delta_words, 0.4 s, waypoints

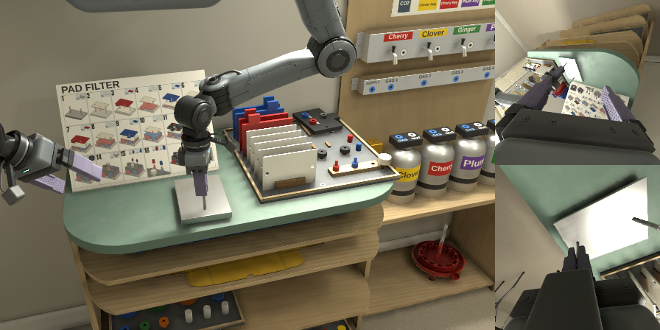R -124 651 980, 2 100 0, 3 0 100, 8. L -344 492 780, 49 73 47, -87 43 25, 94. Base. Camera 735, -1 51 86, 100 1 0

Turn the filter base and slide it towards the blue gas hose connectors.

R left 60 near 10 cw 18 tipleft 1 close 8 L left 3 up 1 tipnear 1 B500500500
